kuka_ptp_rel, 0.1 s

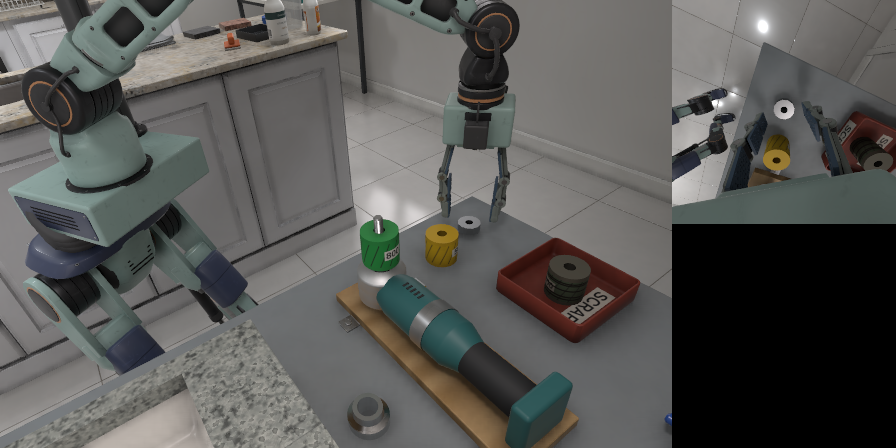R joints -12 54 12 65 -10 63 -74, 628 197 52, -1 0 -100, 99 13 -1, 64. Torso joints 326. Base. Camera 742 -441 476, -42 71 -57, 89 44 -11

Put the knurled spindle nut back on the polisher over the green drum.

PTP_REL {A1 0.01, A2 0.54, A3 -0.05, A4 0.11, A5 -0.09, A6 -0.64, A7 0.02}
GRIP(56.3)
